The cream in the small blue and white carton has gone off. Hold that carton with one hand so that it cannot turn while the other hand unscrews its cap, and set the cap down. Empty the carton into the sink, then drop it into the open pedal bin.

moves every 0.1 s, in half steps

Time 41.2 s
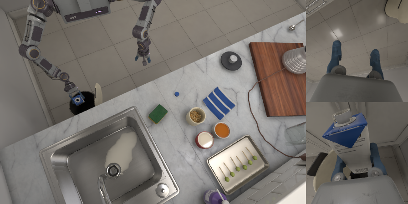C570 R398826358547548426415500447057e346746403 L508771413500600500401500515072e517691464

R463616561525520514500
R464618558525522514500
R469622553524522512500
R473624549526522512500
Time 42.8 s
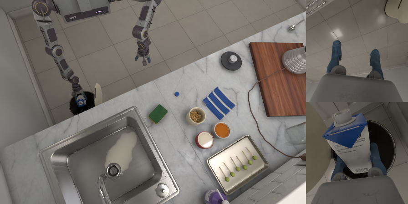C570 R388872374519575437404500471057e365773426 L508771413500600500401500515072e517691464

hold
hold
hold
hold
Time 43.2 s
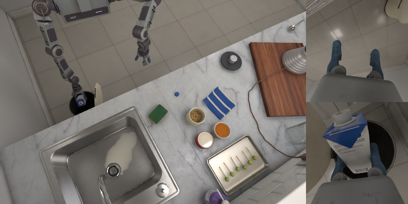C570 R388872374519575437404500471057e365773426 L508771413500600500401500515072e517691464

hold
hold
hold
hold
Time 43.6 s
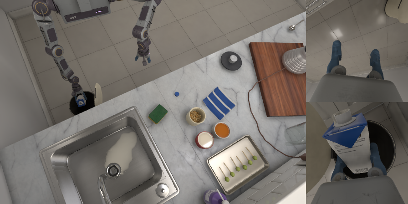C570 R388872374519575437404500471057e365773426 L508771413500600500401500515072e517691464

hold
hold
hold
R499500498501500502515
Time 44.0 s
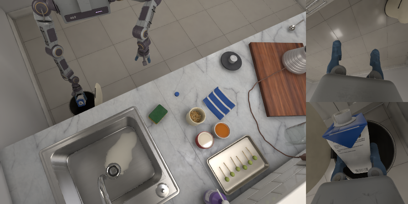C570 R388872374519575437404500471057e365773426 L508771413500600500401500515072e517691464

hold
R501500497500500500500
hold
R501500502
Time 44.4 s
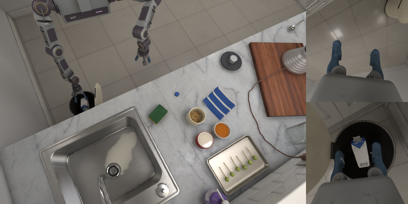C570 R388872374519575437404500471072e365773426 L508771413500600500401500515072e517691464

hold
hold
hold
R500494500
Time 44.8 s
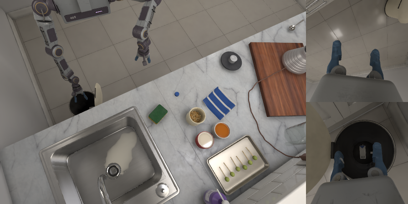C570 R388872374519575437404500471072e365773426 L508771413500600500401500515072e517691464

R498478505
R495456510
R493432515
R494414519
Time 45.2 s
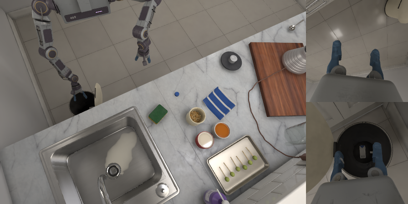C570 R388865375519575437404500471072e357767417 L508771413500600500401500515072e517691464

R494406524
R496412523
R494428519
R496450512
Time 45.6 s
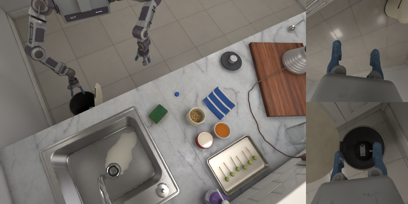C570 R387850379519575437404500471072e345755409 L508771413500600500401500515072e517691464

R498472507
hold
hold
hold
